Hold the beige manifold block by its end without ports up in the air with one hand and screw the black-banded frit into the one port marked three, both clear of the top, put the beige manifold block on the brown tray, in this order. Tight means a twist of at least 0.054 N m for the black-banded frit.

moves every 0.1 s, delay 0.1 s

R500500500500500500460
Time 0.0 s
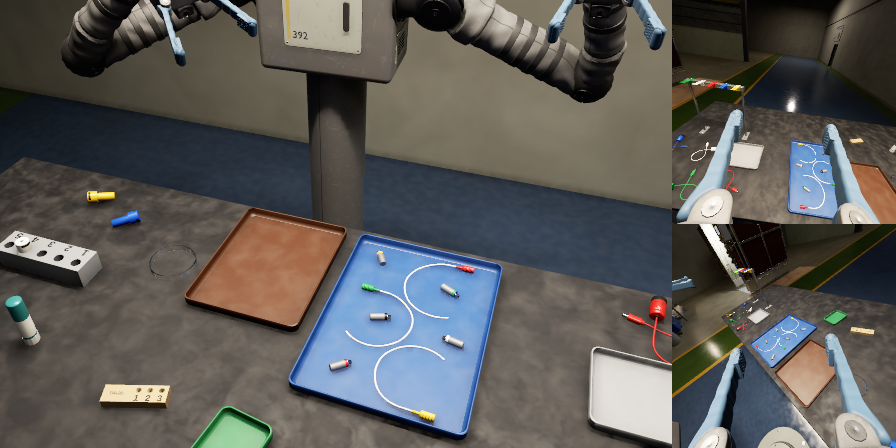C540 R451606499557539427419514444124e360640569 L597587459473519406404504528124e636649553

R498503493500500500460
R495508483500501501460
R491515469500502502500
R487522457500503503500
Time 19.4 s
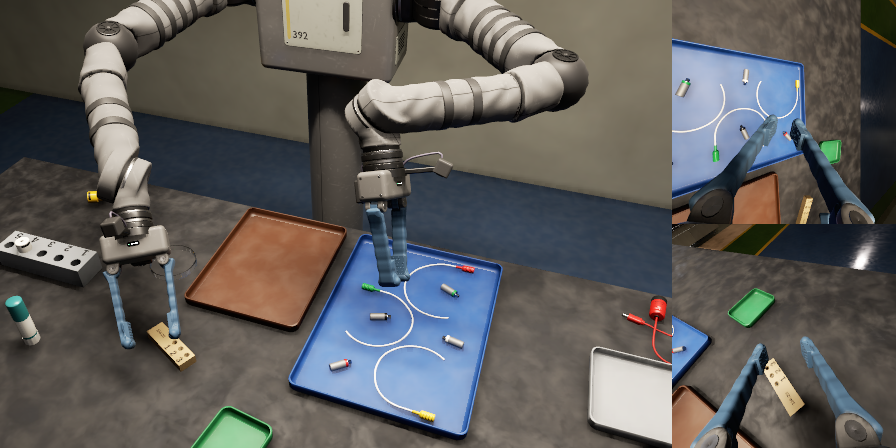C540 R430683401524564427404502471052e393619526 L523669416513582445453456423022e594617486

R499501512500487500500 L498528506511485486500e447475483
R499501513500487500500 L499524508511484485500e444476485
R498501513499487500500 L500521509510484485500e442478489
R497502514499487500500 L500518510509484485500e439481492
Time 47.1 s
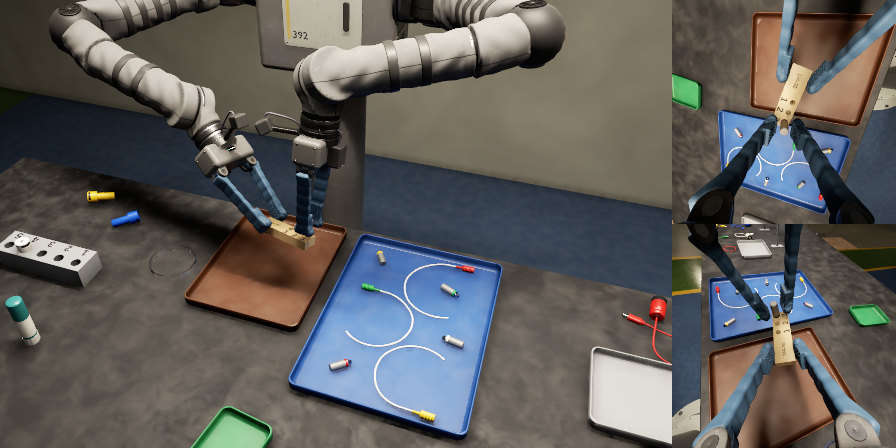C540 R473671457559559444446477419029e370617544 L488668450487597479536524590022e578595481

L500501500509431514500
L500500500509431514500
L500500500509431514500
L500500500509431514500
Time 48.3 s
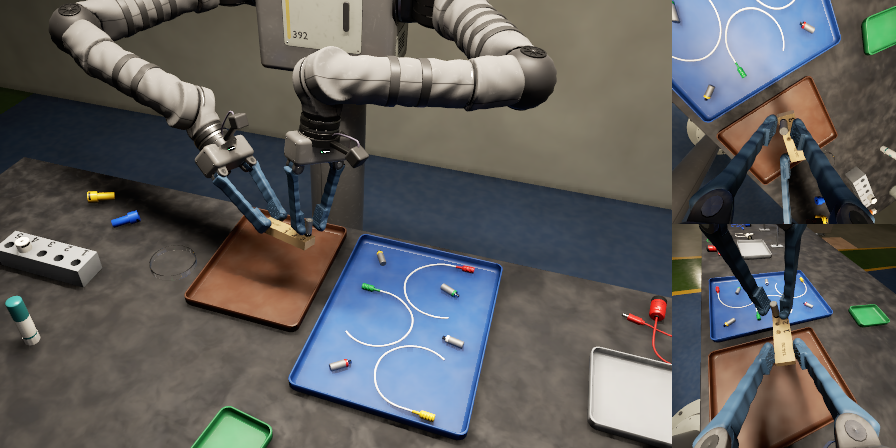C540 R473671457559559444446477419029e370617544 L488668450487597480422478441022e578614480

L500500500509432514500
L500500500508432514500
L499500500509431514500
L499500500509431514500
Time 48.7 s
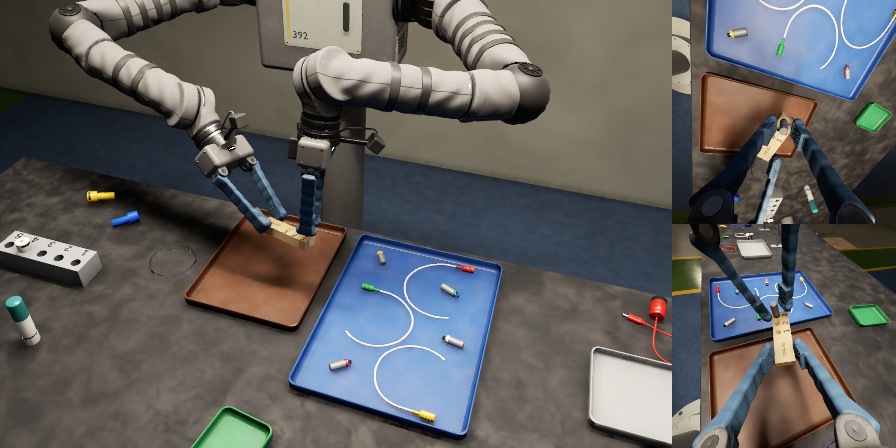C540 R473671457559559444446477419029e370617544 L489668450487597480493479402022e577621480

L500500500509435513500
L500500500506454509500
L500500500503475505500
L500500500
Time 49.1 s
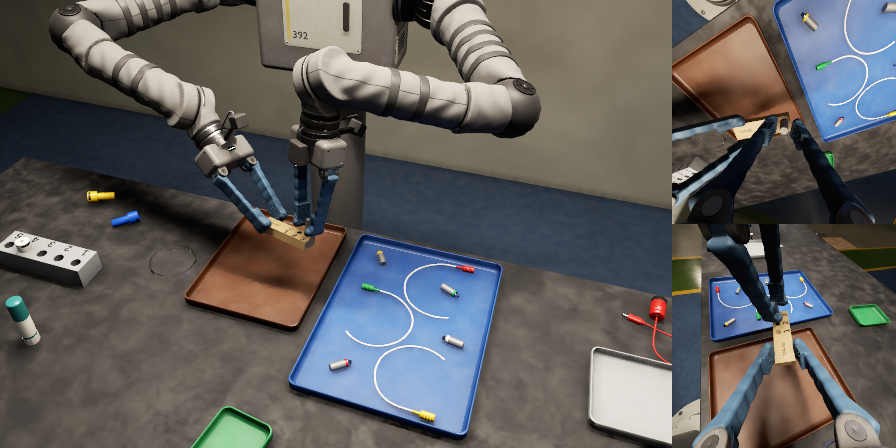C540 R473671457559559444446477419029e370617544 L488668450488597480564493423022e575628481

hold
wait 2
L500500500500501500478
hold
hold
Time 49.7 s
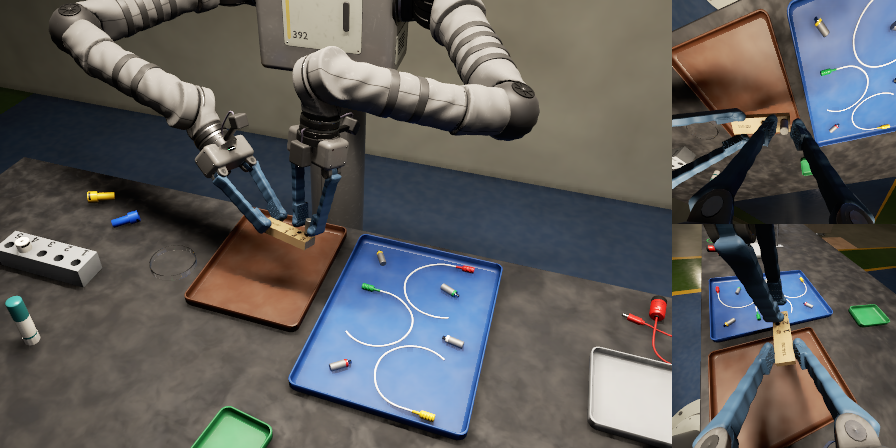C540 R473671457559559444446477419029e370617544 L488668450487597480569494428022e574628481

hold
hold
hold
L500500500498512497500
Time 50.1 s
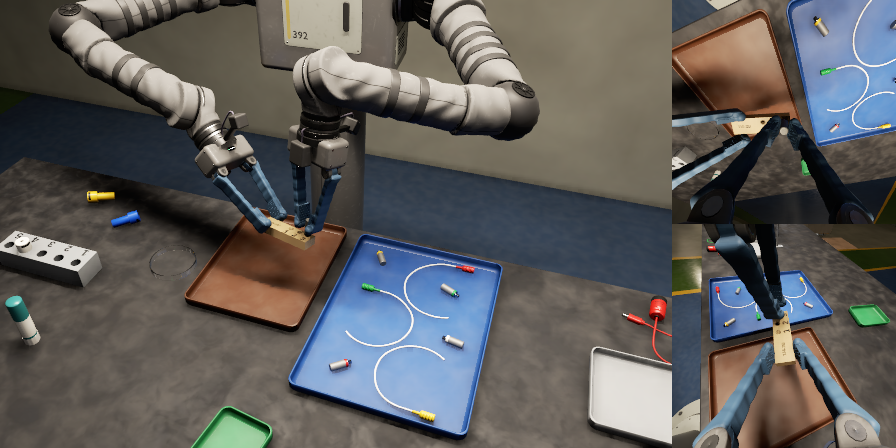C540 R473671457559559444446477419029e370617545 L488668450487597480569494428011e575628481

L500500500495533493500
L500500500493553489500
L500500500491564487500
L500501500491568486500
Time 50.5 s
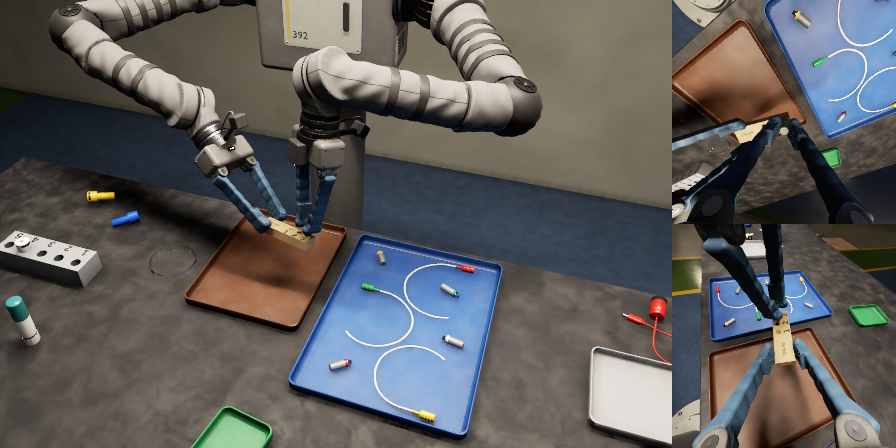C540 R473671457559558444446477419029e370617545 L488668450487597480544487411011e575625480

L500500500491569485500
L500500500491569485500
L500500500491569486500
L500500500491569486500
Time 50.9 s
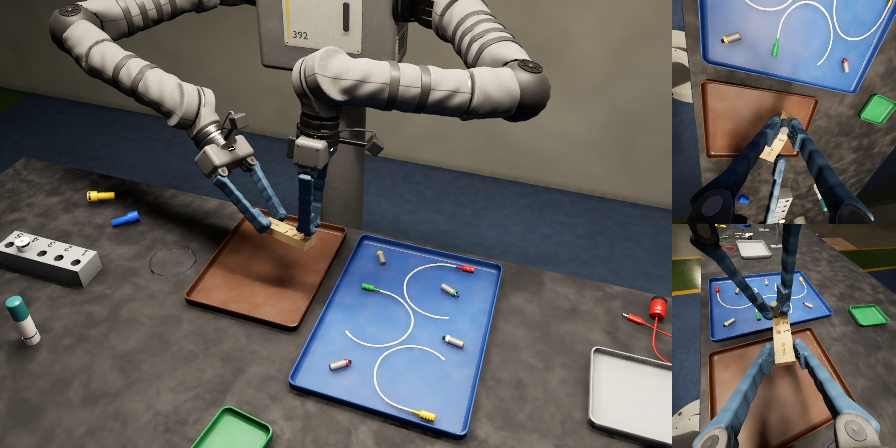C540 R473671457559559444446477419029e370617544 L488668450488597480464477410011e577617480

L500500500491569486500
L500500500490569486500
L500500500491568486500
L500500500491568486500
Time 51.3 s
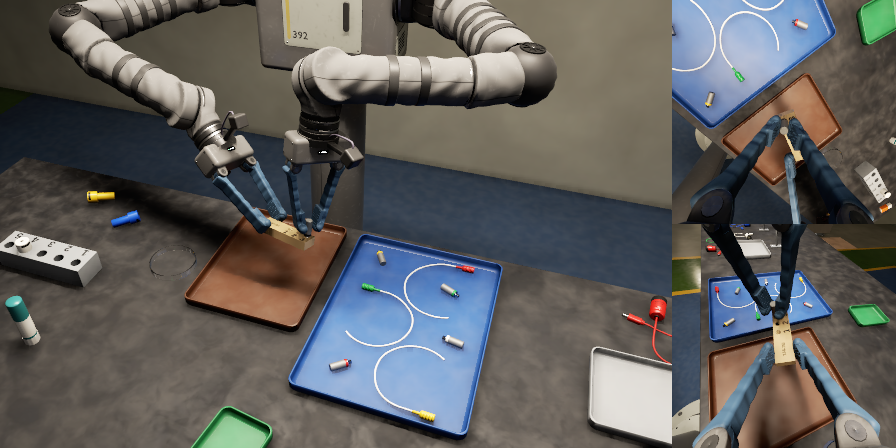C540 R473671457559559444446477419029e370617545 L488668450488597480411480458011e578610480

L500500499491569486500
L500500499491569486500
L500500500491569486500
L500500500491569486500
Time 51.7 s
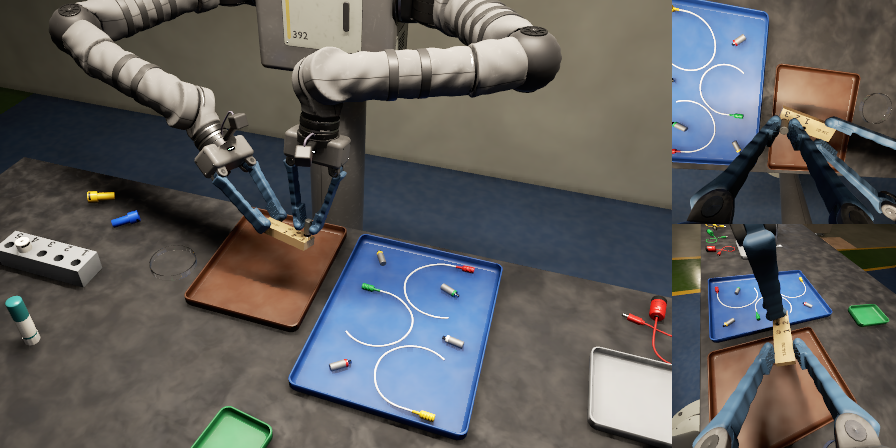C540 R472671457558559444446477419029e370617545 L488668450488597480407496538011e578604480

L500500500491569486500
L500500500491569486500
L499501500491569486500
L499501500491569486500
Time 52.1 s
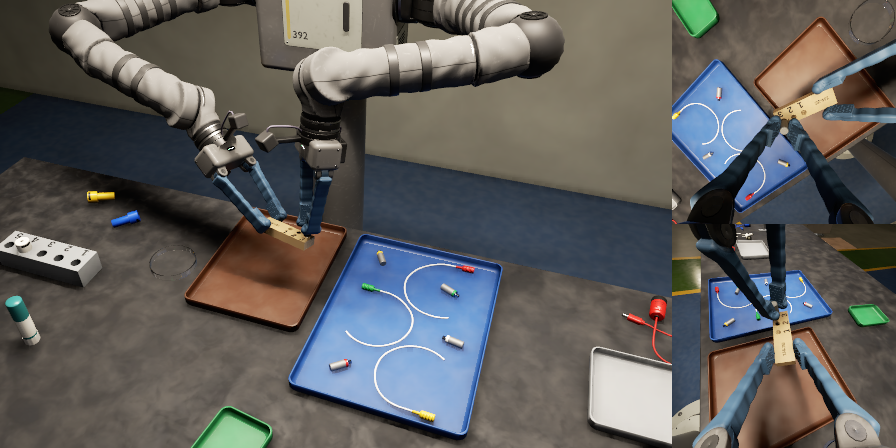C540 R473671457559559444446477419029e370617545 L489668450487597480474516595011e578598481

L499500500491569486500
L499500500491569486500
L499500500490569486500
L499500500491569486500
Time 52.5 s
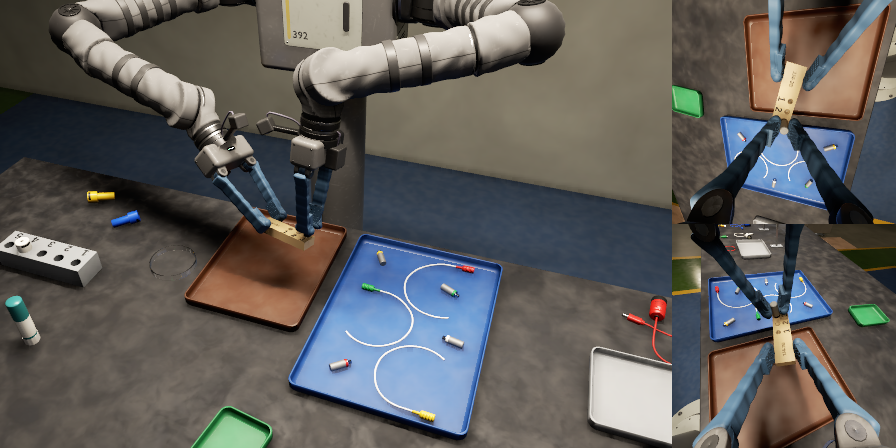C540 R472671457558559444446477419029e370617545 L488668450487597480554523581011e577593481

L500500500491569486500
L500500500491569486500
L500501500491569486500
L500501500491569486500
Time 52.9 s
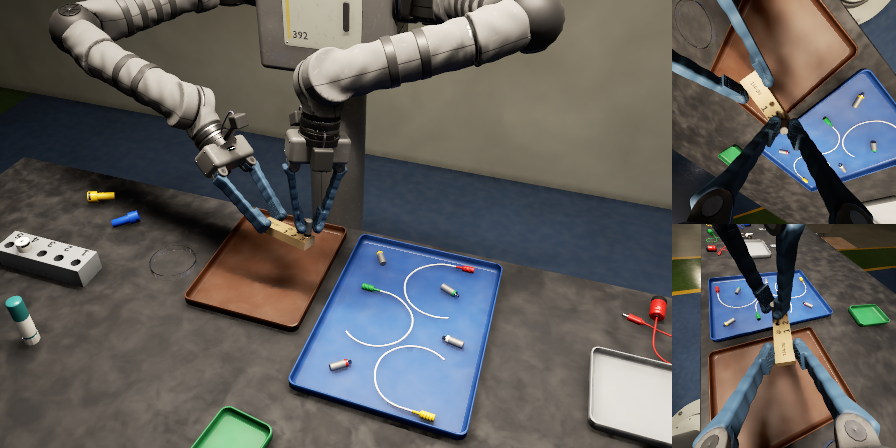C540 R473671458559559444446477419029e370617545 L488668450487597480598515513011e576588482

L500501500491568485500
L500500500492556488500
L500500500495535492500
hold
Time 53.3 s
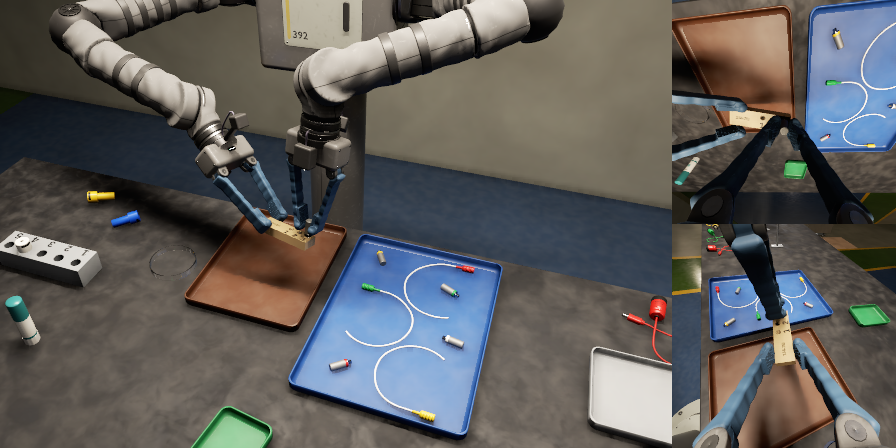C540 R473672457559559444446477419029e370617544 L488668450487597480579498439011e575584483

hold
hold
hold
L500501500500500500511
hold
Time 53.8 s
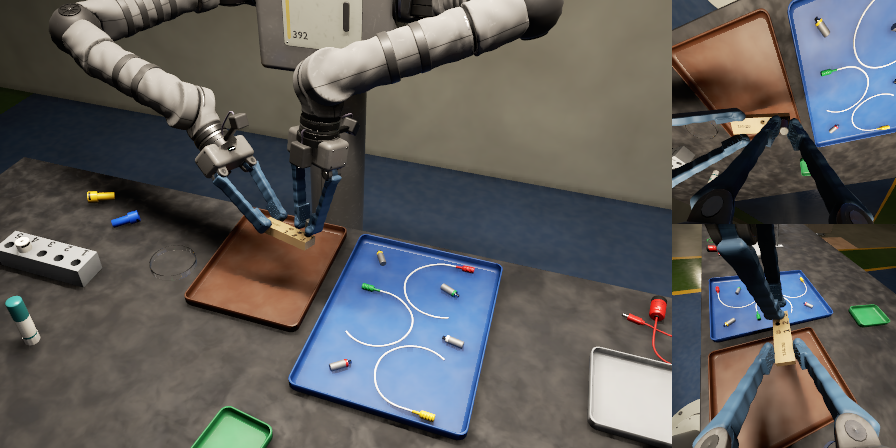C540 R473671457559559444446477419029e370617544 L488668450487597480570494429011e575584483

hold
L500500500
L500499500501488502500
L500499500504466507500
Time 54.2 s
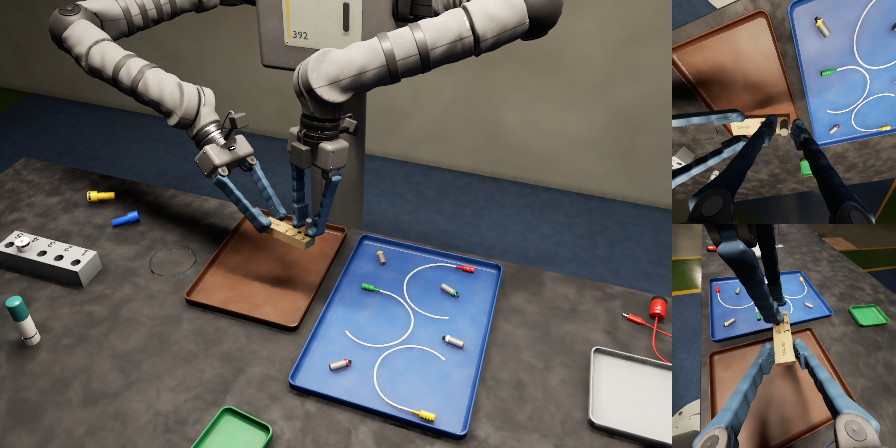C540 R473671457559559444446477419029e370617544 L488668450487597480570494429022e575584483

L500500500507446511500
L500500500508435514500
L500501500509432514500
L499500500509432514500
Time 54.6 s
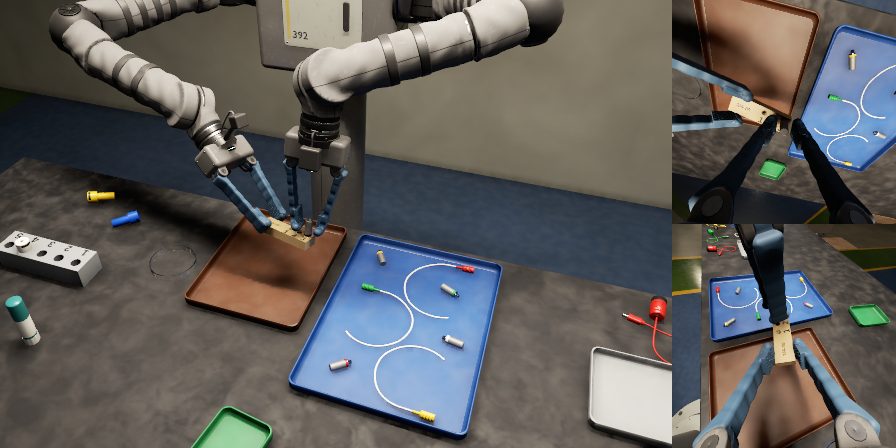C540 R473671457559559444446477419029e370617544 L488668450488597480598509482022e576586482

L500500500509432514500
L500500500508432514500
L500500500508431515500
L500500500509431515500
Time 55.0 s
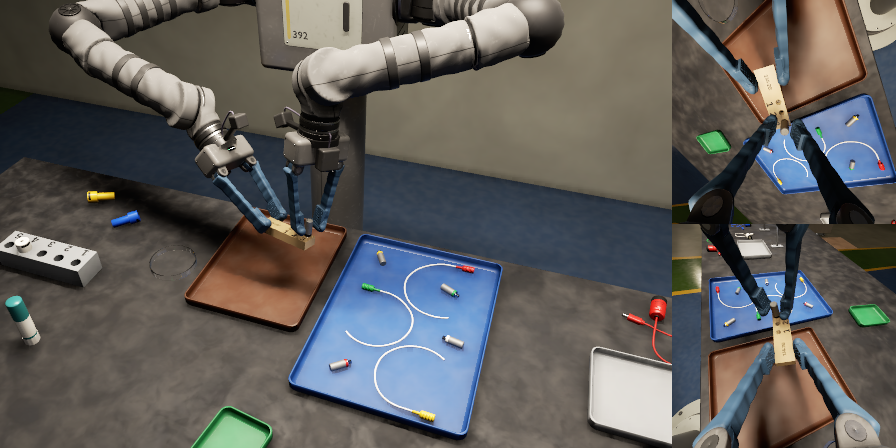C540 R473671458559559444446477419029e370617544 L488668450488597480578522558022e576590481

L500500500509431515500
L500500500509431514500
L500500500509431514500
L500500500509431514500
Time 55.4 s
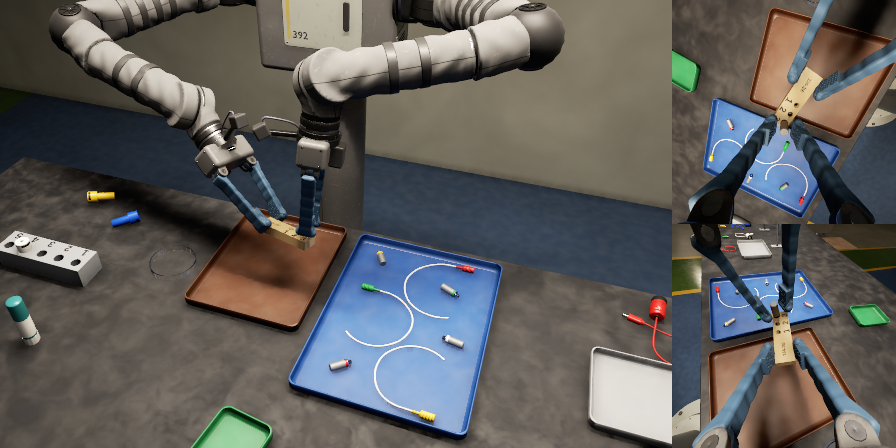C540 R473671457559559444446477419029e370617544 L488668450488597480507521598022e578596481

L500501500509432514500
L500500500508432514500
L500500500508432514500
L500500500509431514500
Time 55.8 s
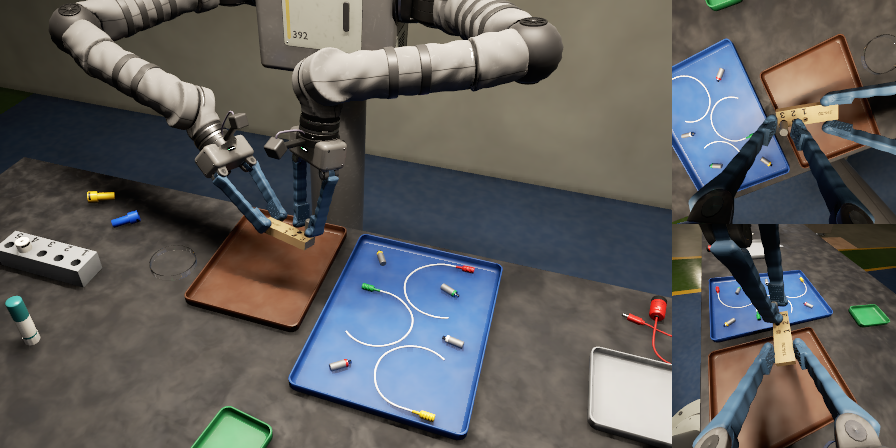C540 R473671457559559444446477419029e370617544 L488668450488597480431506573022e578601480

L500500500509431514500
L500500500509431514500
L500500501509431514500
L500501500509431514500
